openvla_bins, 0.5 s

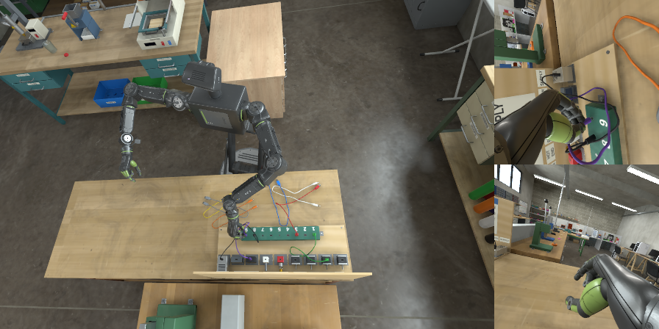R -625 72 1495, 42 80 43, -32 58 -75, 21, tips 15 22 124, 15 72 125, 6 43 74, -10 40 66, -21 39 59. L -19 368 1402, 69 51 51, 59 -80 0, 0, tips 17 -38 124, 23 -51 124, 6 -51 126, -10 -43 56, -22 -42 51. Base. Camera 1492, -15 -43 -89

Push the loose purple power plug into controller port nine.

128 128 128 128 128 128 56 128 128 128 128 128 128 128 128 128 128 128 128 128 128 128 130 129 133 128 128 128 0 128 125 127 128 129 128 128 129 127 128 128 128 128 128 128 128 128 128
